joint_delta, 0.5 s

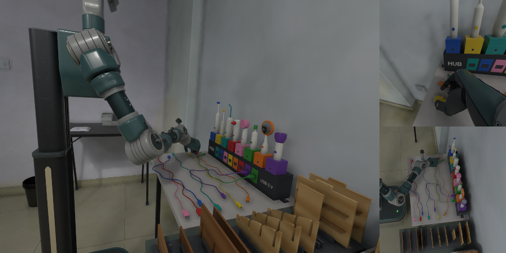R joints 27 16 -59 89 6 -41 85, 532 144 33, 7 65 -76, 100 -8 2, 16, tips 15 25 125, 15 68 126, 6 43 74, -10 40 66, -22 39 60. Torso joints 772. Base. Camera 153 -820 355, 35 92 -17, 94 -34 6

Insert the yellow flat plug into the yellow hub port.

R504502485487491514518499t500500500i500500500m500500500r500500500l501500500 B500500500
